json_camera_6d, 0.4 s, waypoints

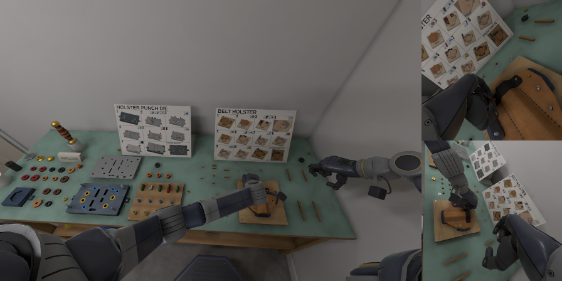R 411 149 589, 0 67 75, -67 -55 49, 20, tips 17 22 107, 17 71 108, 6 43 74, -9 40 66, -21 39 59. L 198 240 771, 0 67 75, -24 73 -65, 1, tips 18 -34 107, 18 -57 108, 7 -45 64, -10 -43 56, -22 -42 52. Base. Head 3 48. Camera 769, 0 -67 -74
{"right": {"position": [0.411, 0.149, 0.589], "rotation": [-0.739, 0.503, -0.448, -0.674, -0.551, 0.493], "gripper": 0.020, "thumb": [0.017, 0.022, 0.107], "index": [0.017, 0.071, 0.108], "middle": [0.006, 0.043, 0.074], "ring": [-0.009, 0.040, 0.066], "little": [-0.021, 0.039, 0.059]}, "left": {"position": [0.198, 0.240, 0.771], "rotation": [0.972, 0.178, -0.155, -0.236, 0.725, -0.647], "gripper": 0.001, "thumb": [0.018, -0.034, 0.107], "index": [0.018, -0.057, 0.108], "middle": [0.007, -0.045, 0.064], "ring": [-0.010, -0.043, 0.056], "little": [-0.022, -0.042, 0.052]}, "base": [0.000, 0.000, 0.000], "head": [0.052, 0.838]}

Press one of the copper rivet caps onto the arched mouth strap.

{"right": {"position": [0.411, 0.149, 0.588], "rotation": [-0.739, 0.503, -0.447, -0.674, -0.551, 0.493], "gripper": 0.020, "thumb": [0.017, 0.022, 0.107], "index": [0.017, 0.071, 0.108], "middle": [0.006, 0.044, 0.074], "ring": [-0.010, 0.041, 0.066], "little": [-0.021, 0.039, 0.059]}, "left": {"position": [0.198, 0.247, 0.777], "rotation": [0.972, 0.176, -0.154, -0.234, 0.727, -0.646], "gripper": 0.000, "thumb": [0.019, -0.041, 0.104], "index": [0.019, -0.049, 0.105], "middle": [0.007, -0.045, 0.064], "ring": [-0.011, -0.043, 0.056], "little": [-0.022, -0.042, 0.050]}, "base": [0.000, 0.000, 0.000], "head": [0.054, 0.838]}
